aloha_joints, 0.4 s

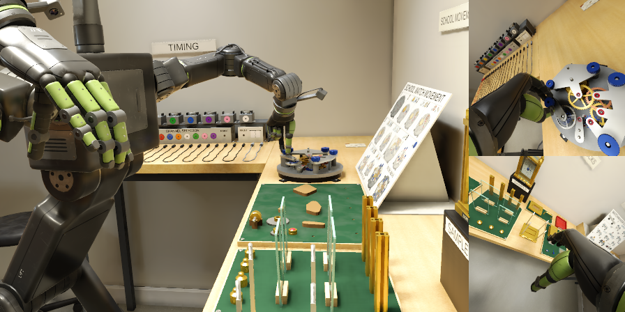R joints -18 79 60 116 86 -97 16, 350 -457 254, 0 0 -100, 100 0 0, 96, tips 15 -12 123, 21 106 124, 4 106 125, -13 107 122, -28 104 102. L joints 117 70 -129 114 78 -108 156, 354 444 69, 0 -1 -100, 43 -90 1, 17, tips 15 -31 124, 24 -62 126, 6 -63 124, -10 -42 56, -22 -42 51. Torso joints 430. Base. Camera 683 -835 344, -36 91 -21, 93 35 -5
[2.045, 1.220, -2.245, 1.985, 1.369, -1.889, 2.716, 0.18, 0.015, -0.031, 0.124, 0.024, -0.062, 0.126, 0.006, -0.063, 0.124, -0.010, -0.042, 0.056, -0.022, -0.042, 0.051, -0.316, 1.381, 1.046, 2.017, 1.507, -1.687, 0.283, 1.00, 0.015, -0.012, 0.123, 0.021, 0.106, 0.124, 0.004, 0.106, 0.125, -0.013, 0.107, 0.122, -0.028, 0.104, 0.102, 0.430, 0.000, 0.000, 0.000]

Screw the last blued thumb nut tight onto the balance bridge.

[2.048, 1.228, -2.247, 1.999, 1.346, -1.884, 2.684, 0.02, 0.015, -0.039, 0.122, 0.023, -0.057, 0.124, 0.006, -0.060, 0.124, -0.010, -0.042, 0.056, -0.021, -0.041, 0.052, -0.316, 1.381, 1.047, 2.017, 1.507, -1.687, 0.283, 1.00, 0.015, -0.012, 0.123, 0.021, 0.106, 0.124, 0.004, 0.106, 0.125, -0.013, 0.107, 0.122, -0.028, 0.104, 0.102, 0.430, 0.000, 0.000, 0.000]
